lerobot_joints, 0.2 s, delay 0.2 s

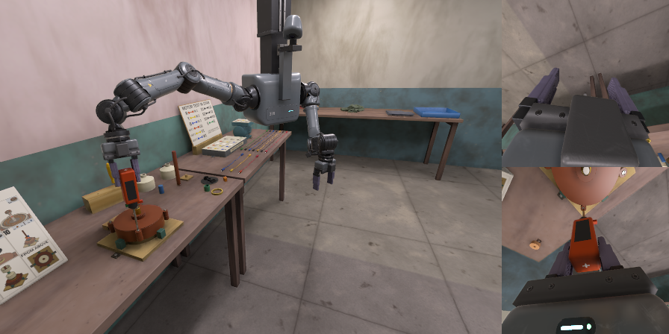R joints -31 118 -17 46 -44 56 72, 368 -835 1071, 25 -2 -97, -11 99 -5, 46. L joints 25 -10 -41 89 21 -116 26, 460 -39 868, 0 0 -100, 7 -100 0, 94. Torso joints 405. Base. Camera 1132 -846 1374, -79 48 -38, 53 85 -3
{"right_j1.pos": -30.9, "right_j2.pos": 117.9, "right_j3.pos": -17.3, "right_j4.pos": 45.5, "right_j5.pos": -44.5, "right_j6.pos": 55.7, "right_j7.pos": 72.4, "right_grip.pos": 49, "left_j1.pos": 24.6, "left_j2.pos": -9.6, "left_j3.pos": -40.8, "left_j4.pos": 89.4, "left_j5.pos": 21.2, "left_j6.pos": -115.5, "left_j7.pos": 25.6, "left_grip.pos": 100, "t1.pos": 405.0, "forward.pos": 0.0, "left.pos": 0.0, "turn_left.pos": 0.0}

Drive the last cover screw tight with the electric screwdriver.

{"right_j1.pos": -32.2, "right_j2.pos": 118.2, "right_j3.pos": -16.8, "right_j4.pos": 44.7, "right_j5.pos": -43.7, "right_j6.pos": 56.6, "right_j7.pos": 72.7, "right_grip.pos": 38, "left_j1.pos": 24.6, "left_j2.pos": -9.8, "left_j3.pos": -40.8, "left_j4.pos": 89.0, "left_j5.pos": 21.2, "left_j6.pos": -115.1, "left_j7.pos": 25.6, "left_grip.pos": 100, "t1.pos": 405.7, "forward.pos": 0.0, "left.pos": 0.0, "turn_left.pos": 0.0}
